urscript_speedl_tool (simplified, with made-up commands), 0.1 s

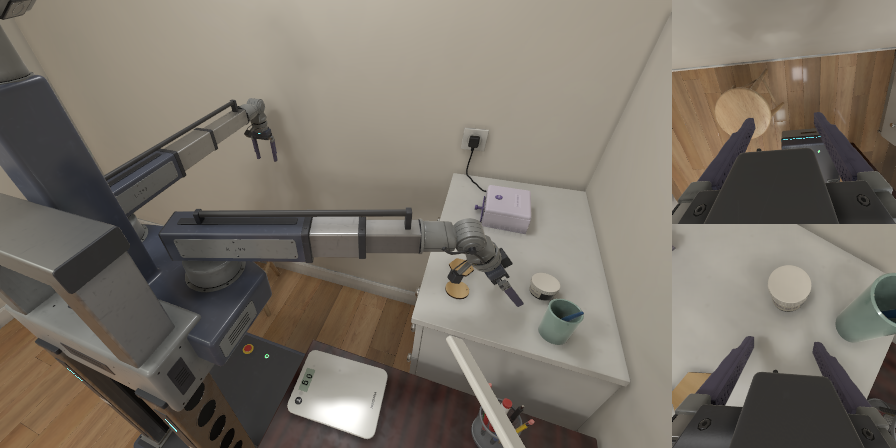R 387 690 552, 58 81 6, 11 0 -99, 80. L -369 734 1400, 0 100 0, 92 0 -39, 80. Camera 1625, -4 63 77, 100 7 0

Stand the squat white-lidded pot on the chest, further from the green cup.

right: speedl(in_tool([0.060, 0.008, 0.048, 0.00, 0.00, 0.00]), a=5)
right: rq_move(0)
left: speedl(in_tool([0.000, 0.000, 0.000, 0.00, 0.00, 0.00]), a=5)
left: rq_move(0)
